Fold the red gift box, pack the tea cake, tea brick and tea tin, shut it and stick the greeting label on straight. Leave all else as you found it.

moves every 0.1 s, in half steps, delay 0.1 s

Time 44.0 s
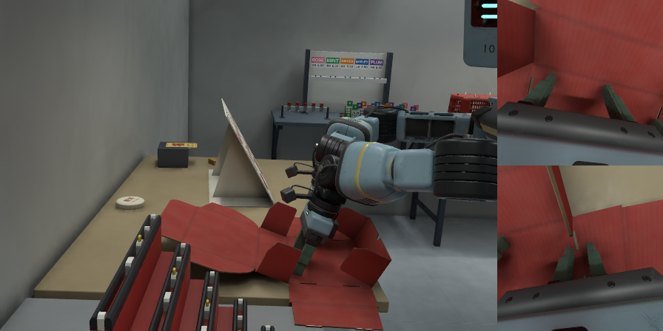C514 R543621557479598502504499600024e595560621 L531622517466594501502500600080e586550451

R494462500500500503500
R483446501500500506500
R465444502500500506500
R438456502499500504500
R416472503500500503500e485484461
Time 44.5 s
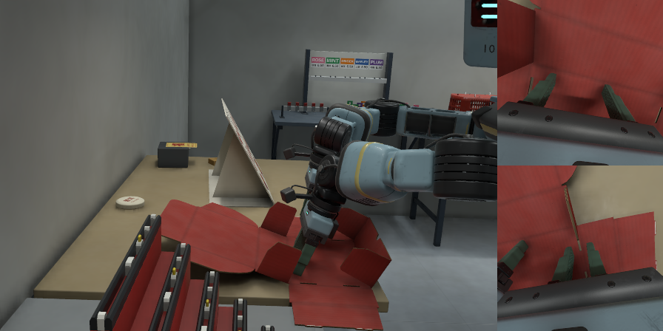C514 R537608557475597502504499600024e595555621 L531622517466594501502500600080e586550451

R415482501500500503500e483490455
R426484501500500503500e486494457
R441490502500500503500e487492460
R453494503e492496469
R473498501
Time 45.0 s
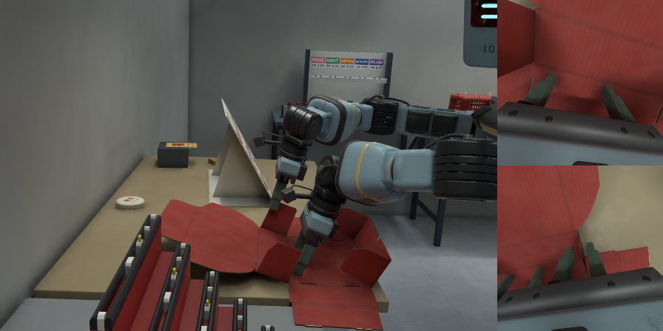C514 R519603558473596502504499600024e591552610 L531622517466594501502500600080e586550451

hold
hold
hold
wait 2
R494506500
R493508499
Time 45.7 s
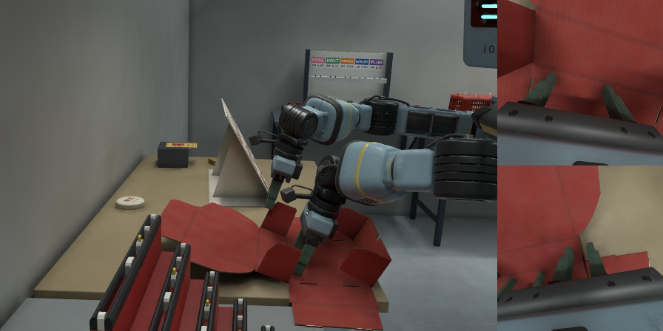C514 R517603558473596502504499600024e590553608 L531622517466594501502500600080e586550451

hold
hold
hold
R514514502500500497500
R530526502501500496476
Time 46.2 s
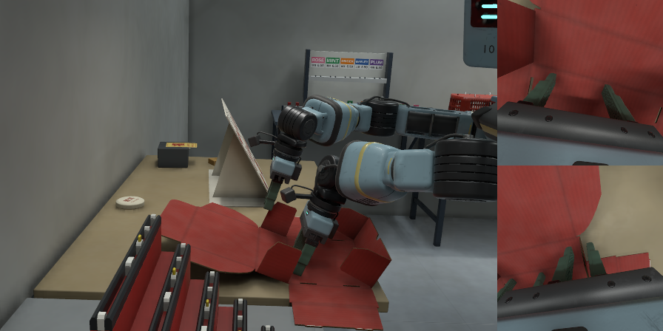C514 R516603558473596502504499600024e590553607 L531622517466594501502500600080e586550451

R520522501
hold
R497502500498502499500
R499502504
R507498504502500501500
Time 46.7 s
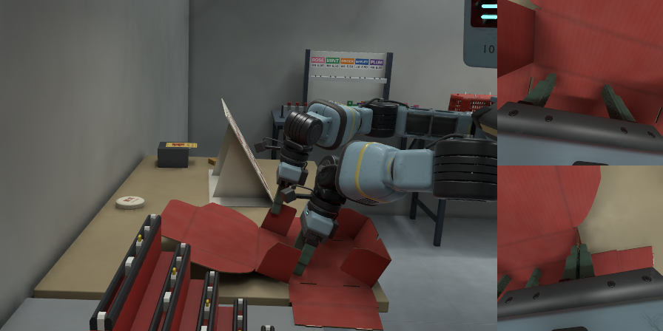C514 R521607558474597501504500600002e591555610 L531622517466594501502500600080e586550451

R519494503502500504500
R531492500502500504500
R540492500502500504500
R541496498502498504500
R542500496502498501500e511492525
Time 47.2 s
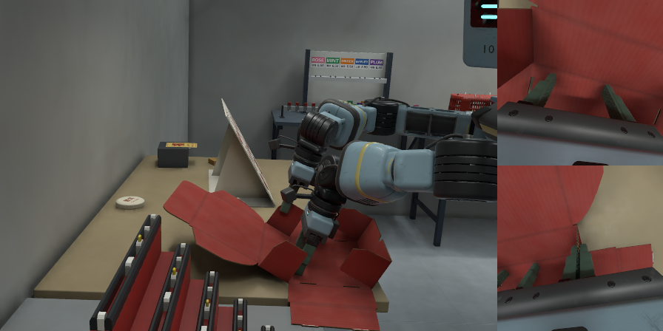C514 R526606558467595502506500600003e594554617 L532622517466594502504500600080e587550450

R542506496502498501500e509494521
R542512496502496501500e510496522
R539518497502496501500
R535522496503496500500
R531526497504498498500
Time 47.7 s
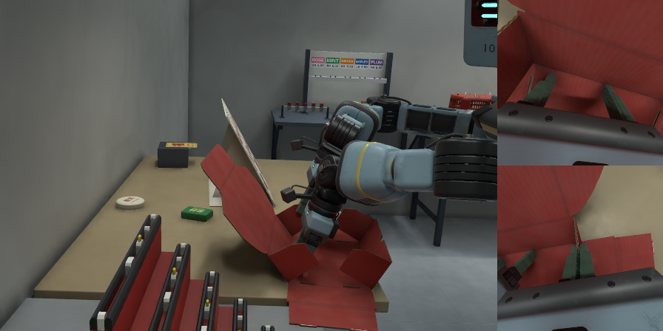C514 R537606558458591502506501600003e597553624 L532622517466594502504500600080e587550451

R527528499503498497500
R521528500
R514530499502498494500
R507544501
R503562500
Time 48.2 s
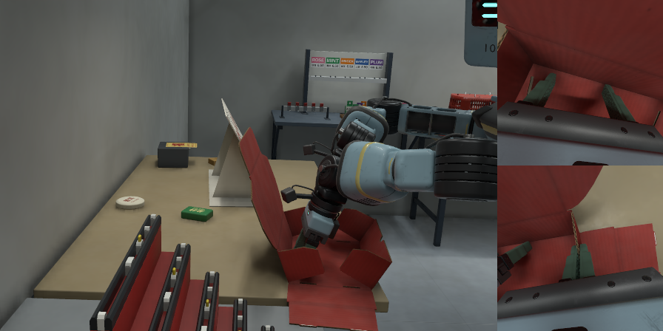C514 R542609557455589503506500600003e598555626 L532622517466594502504500600080e587550451

R499576502501498490500
R492582504502498488500
R483580504
R482572506501500490500e496524492
R486560507500500479500
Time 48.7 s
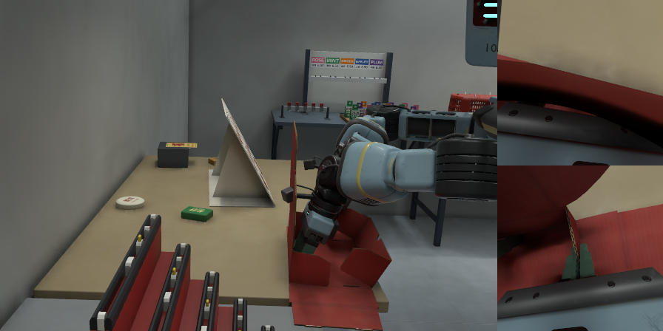C514 R543618557457590503504499600003e598560626 L531622517465594501503500600080e586550451

R489552507499500467500
R490546505500502460500
R492542504498502459500
R493536505499502470500
hold
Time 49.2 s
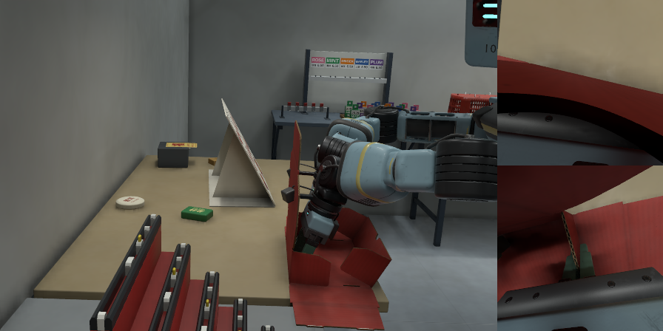C514 R543621556480598501504499600003e595561621 L531622517465594501503500600080e586550451

hold
R492530506499500492500 L507498498500500494491
L515464497500500494479
R496530505 L520420498e507448480
L524396497500502500481e514434478
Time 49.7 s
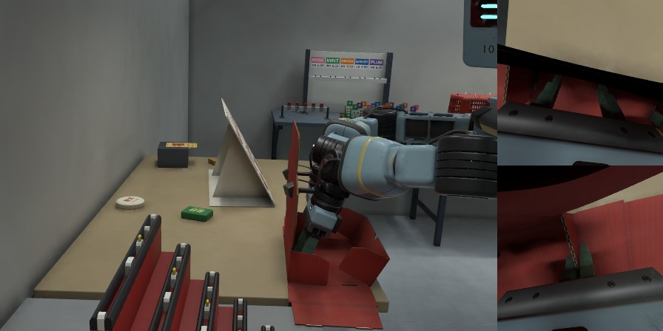C514 R542622557481598501504500600003e595561620 L534617516467594501502500600059e587548450

L527396484500512500500e521438457
L525410464501524498484e526454435
L519448435503540500500e532482406
L514484409502554501487e541508383
L511502397503562503500e549524379
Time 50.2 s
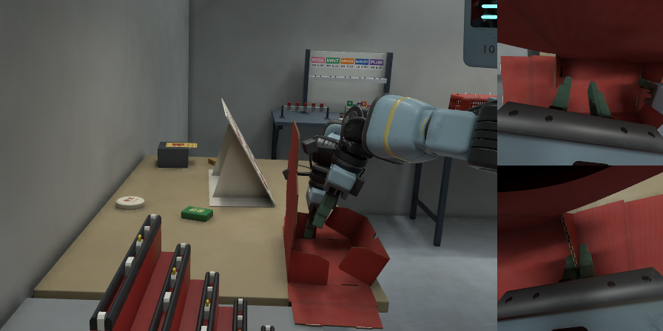C514 R542622557482598501504500600002e595561620 L541594505467594510526499597022e593535434

L511508397503564503492e557532386
L511510400502564501500e559534403
L513516401502564501494e556538419
L512528405502564501500e555538431
L513542407502564501500e549540445
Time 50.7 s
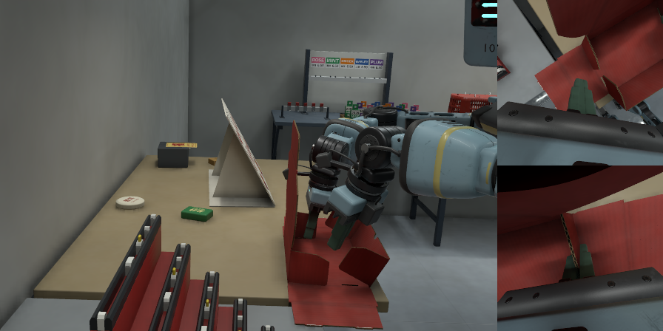C514 R542622557482598501504500600002e595560620 L544596477477592530576498565000e607543405

L514556412502564501500e540540458
L512560418502564504500
L511562428502558504500
L510556435502552501500
L509544450502540501500
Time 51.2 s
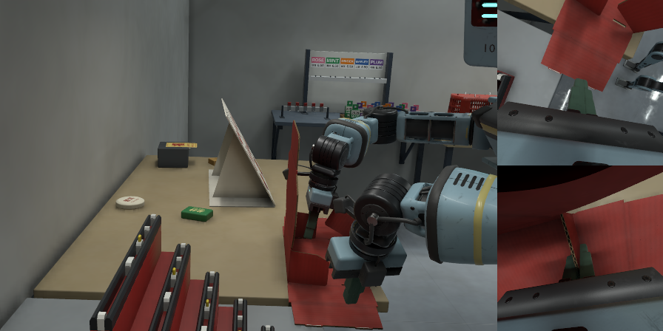C514 R542622557482598501504500600002e595561620 L548611455495591542599498514000e617554395

L505534463500530503500
L501518480499516502500
hold
L497502500
hold
R500530503501500496500
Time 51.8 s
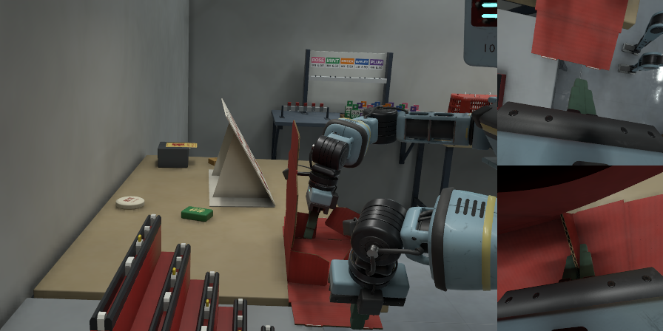C514 R542622557482598501504500600002e595561620 L550616448502591542600500496000e619558394

R499528504500502506500
R499528504502502520500
R499526504501500530500
R500524503501500530500
R500526503501500517500e504506508
R502528501500500497500
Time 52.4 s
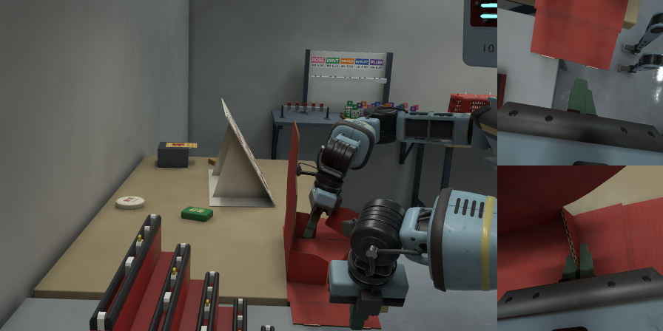C514 R541621557469595502504499600003e596561623 L549616448502591542600499496000e619558394

R503530503500500482500
R503530503499500470500
R503530503499500473500
hold
hold
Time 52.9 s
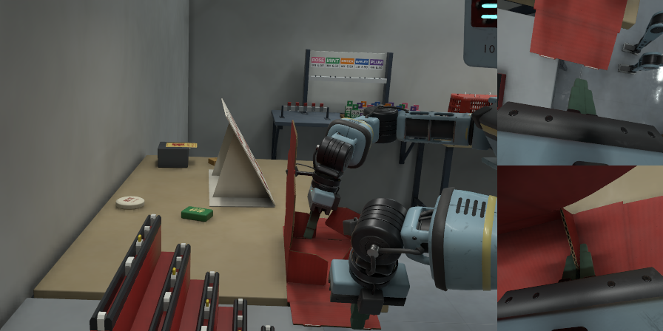C514 R542622557477597501504499600003e596560621 L550616448502591542600500496000e619558394

R499528502494500492500 L492512506
R499528502488500492500 L488522511501502498500
R500528500484500491500 L487526515
R500528500484500491500 L489524517498502499500
L492516525e484496513
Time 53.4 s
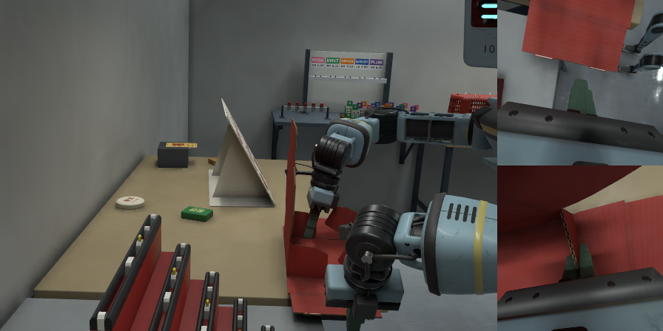C514 R542622557478597495504506600002e597561624 L548619450503590543600499495000e616560395

R500528500494500492500 L494506535
L497498537
L500498534
R500528500502500491500 L506494521
R500528500508500491500 L515490507
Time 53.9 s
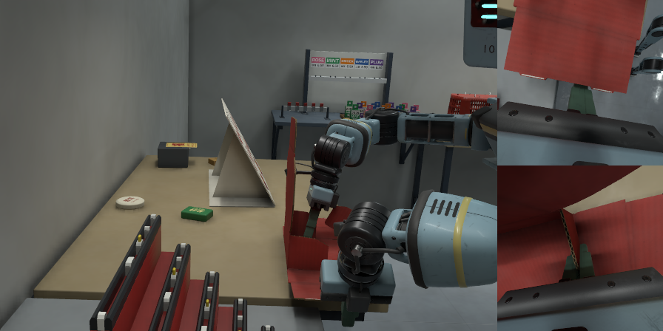C514 R542622557478597490504511599002e598562626 L548621458503591542600499494000e613559398

R500528500509500492500 L512482508
R500528500512500492500 L502474510502500501513
R499528502512500492500 L503464515500498506500
R499528502509500492500 L510458522499494510529
R499528502506500492500 L517454533500490518500e524476481
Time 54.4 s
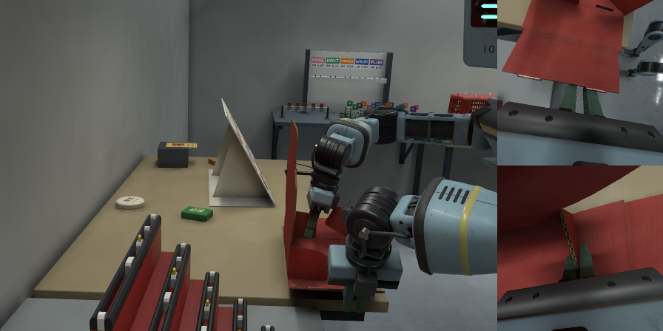C514 R542622557478598499504502600002e596561622 L551614461501591542600501495013e615557396

Re495504488 L522456542496488526530
L523462553490488531500
L520468564486488532530
L520482572479490532500
L519492576471490531530
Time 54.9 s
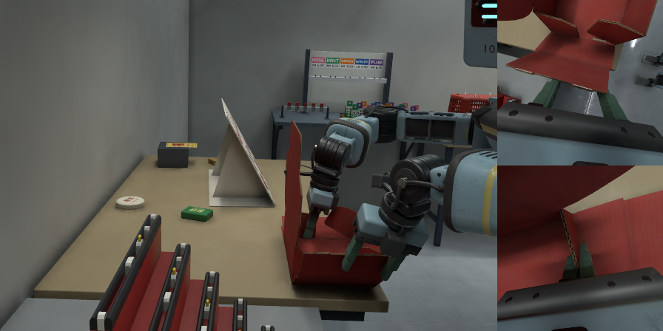C514 R542622557479598502505499600002e595560621 L557604471477590536597523504064e620550393

L516508574465492528500
L516522571462496526517
L517534564463502516500
L503520549467502508482
L493506530480500502500
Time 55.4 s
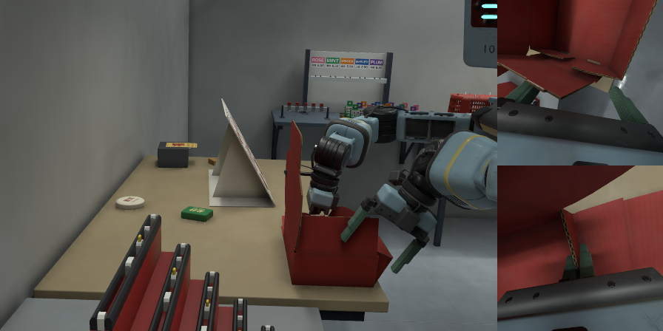C514 R542622557479598501504499600002e595560621 L563604491448586505586552497110e602544413

L487498518490500499500
L488498511
R502528501
hold
hold
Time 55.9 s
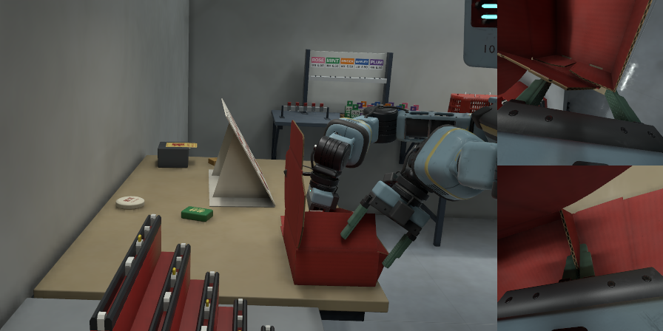C514 R541622557479598501504499600002e595560621 L562604495447585495585553492092e596542422

hold
hold
L488502511504502501482
L482502519507502501475e498498506
L482508527511502496500
L484508534514500493488
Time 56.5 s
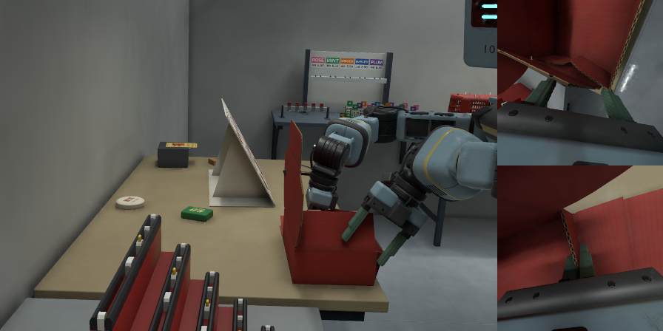C514 R541622558479598501506500600003e595560621 L561605496447585497585553492070e596542422

L488516545512500486500
L490520555509500477491
L487514549508498457500
L485502540509490440500
L482490534514474428500
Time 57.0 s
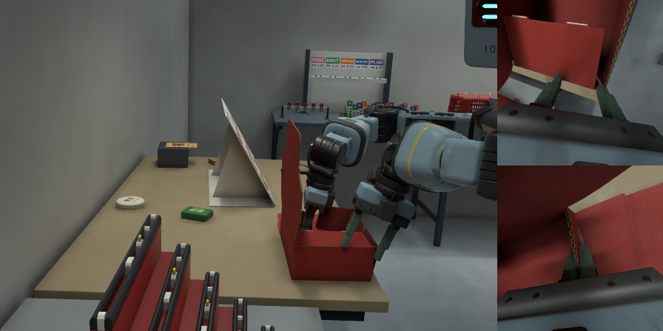C514 R540621561480598504509498600004e596560622 L562607501471596496595529493061e593544428

L482490537518458426478
R496508502500500503500 L496506502499500502500
hold
R498516499 L497518500502500504506
hold
